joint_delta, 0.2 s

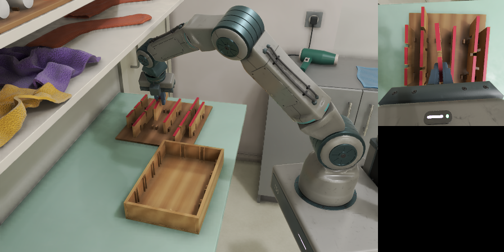R joints 10 40 -40 88 5 50 63, 488 -415 963, -10 -37 -92, -96 29 -1, 7. Torso joints 477. Base. Camera 523 726 1561, -10 -84 -53, -99 12 -1

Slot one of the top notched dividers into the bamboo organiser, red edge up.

R463446510581473443452493
